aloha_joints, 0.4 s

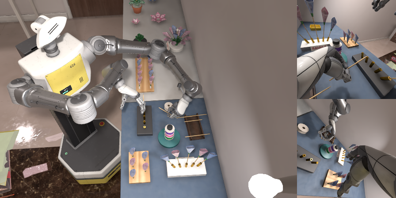R joints 107 10 -80 106 -122 98 -101, 443 151 278, 27 -36 -89, 86 51 5, 104, tips 9 -10 133, 25 112 135, 7 113 135, -11 113 131. L joints 35 63 -39 81 121 -79 -31, 534 359 90, -56 -32 -76, -56 83 6, 0, tips 18 -43 122, 19 -59 124, 7 -47 75, -11 -44 66. Torso joints 738. Base. Camera 1070 -346 1397, -43 43 -79, 73 68 -3
[0.618, 1.094, -0.685, 1.409, 2.115, -1.376, -0.543, 0.00, 0.018, -0.043, 0.122, 0.019, -0.059, 0.124, 0.007, -0.047, 0.075, -0.011, -0.044, 0.066, 1.861, 0.169, -1.403, 1.848, -2.130, 1.709, -1.763, 1.00, 0.009, -0.010, 0.133, 0.025, 0.112, 0.135, 0.007, 0.113, 0.135, -0.011, 0.113, 0.131, 0.738, 0.000, 0.000, 0.000]

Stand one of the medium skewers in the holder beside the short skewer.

[0.561, 1.080, -0.651, 1.396, 2.347, -1.555, -0.514, 0.00, 0.018, -0.046, 0.121, 0.019, -0.057, 0.123, 0.006, -0.047, 0.075, -0.011, -0.044, 0.067, 1.862, 0.169, -1.403, 1.849, -2.130, 1.709, -1.763, 1.00, 0.009, -0.010, 0.133, 0.025, 0.112, 0.135, 0.007, 0.113, 0.135, -0.011, 0.113, 0.131, 0.738, 0.000, 0.000, 0.000]
